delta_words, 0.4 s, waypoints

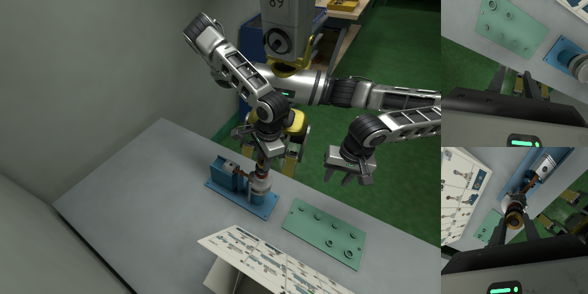R 104 514 389, 0 100 0, -31 0 95, 34. L 319 553 340, 0 100 0, -94 0 34, 39. Base. Camera 764, -4 75 66, 100 5 0

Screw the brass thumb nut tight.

R right 0 cw 34 close 34 L right 0 B500500500
